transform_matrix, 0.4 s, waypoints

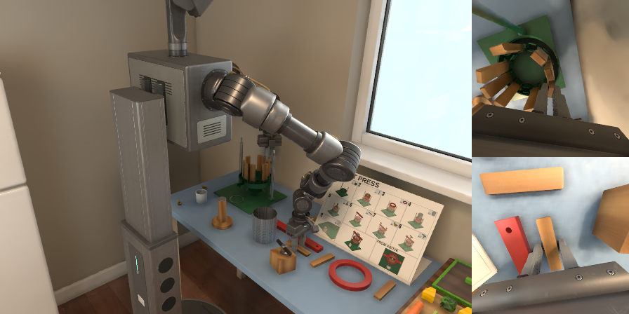R 346 -332 774, 0 0 -100, -100 3 0, 33. L 595 68 950, 0 0 -100, 85 -53 0, 11. Base. Camera -642 -1034 1667, 62 67 -40, 74 -68 1
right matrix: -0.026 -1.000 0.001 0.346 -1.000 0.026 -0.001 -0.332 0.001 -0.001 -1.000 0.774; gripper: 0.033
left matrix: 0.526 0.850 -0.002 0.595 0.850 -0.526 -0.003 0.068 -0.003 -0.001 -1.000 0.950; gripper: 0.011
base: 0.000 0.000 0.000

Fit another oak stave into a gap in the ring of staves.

right gripper: 0.000
left matrix: 0.526 0.851 -0.001 0.595 0.851 -0.526 -0.002 0.068 -0.002 0.000 -1.000 0.943; gripper: 0.000
